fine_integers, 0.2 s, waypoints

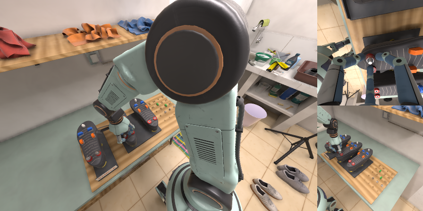R 354 152 178, 0 0 -100, 78 -63 0, 32, tips 0 -24 146, 21 12 147, -21 12 146. Base. Camera 35 163 714, 53 -40 -75, -60 -80 0
35438,15238,17810,28324,13555,30,3162,0,-2367,14633,2074,1154,14656,-2073,1214,14643,0,0,0

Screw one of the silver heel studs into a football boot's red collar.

35440,15229,17797,24305,19888,35,3187,0,-2413,14648,2087,1154,14651,-2161,1287,14613,3,12,2
